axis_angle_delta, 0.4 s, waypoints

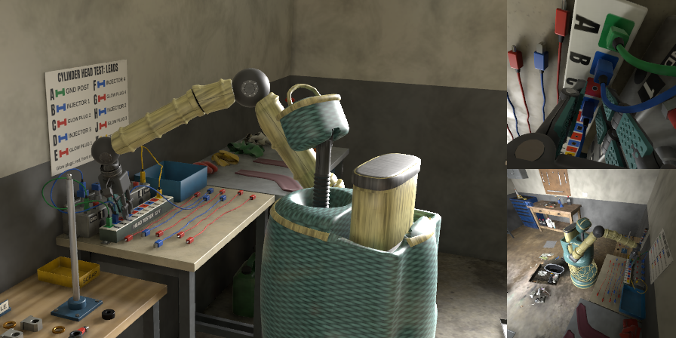R 734 57 869, 7 -33 -94, 98 20 0, 25. Base. Camera -654 1433 1561, 52 -81 -27, -84 -55 2

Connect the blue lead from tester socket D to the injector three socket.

position: -4.2 1.3 4.8; rotation: 0.03 0.60 0.80 6.8
base: 0.0 0.0 0.0
